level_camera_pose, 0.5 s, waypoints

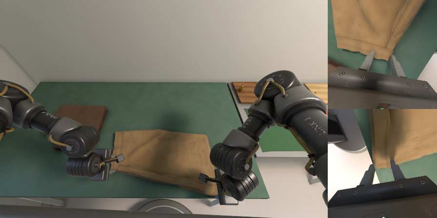R 213 662 118, 0 100 10, 1 -10 100, 44. L -224 659 212, 9 95 30, 1 30 -95, 44. Base. Head 2 52. Camera 696, 0 78 62, 100 0 0
R553665280500600510501490600044 L444665303509595530501530405044 B500500500 E500500

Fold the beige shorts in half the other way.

R555655282500600492497508600047 L442653303509598516496516401046
